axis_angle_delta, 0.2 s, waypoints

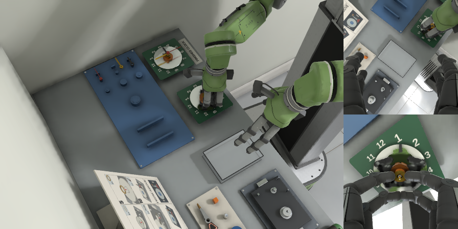R 350 -35 37, 0 0 -100, -38 -92 0, 14, tips 18 -16 130, 18 14 130, -18 6 127, -18 -7 127. L 346 164 212, 31 -28 -91, -71 -70 -2, 126, tips 18 74 147, 18 -74 147, -18 -74 147, -18 74 147. Base. Camera 718 499 1054, -20 -45 -87, -92 39 1

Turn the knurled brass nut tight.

right position: 0.5 0.7 0.0; rotation: 0.00 0.00 -1.00 28.0; gripper: 0.0; thumb: 0.0 0.7 -0.3; index: 0.0 -1.0 -0.4; middle: 0.0 -0.2 -0.1; ring: 0.0 0.3 -0.1
left position: 0.0 0.0 0.0
base: 0.0 0.0 0.0
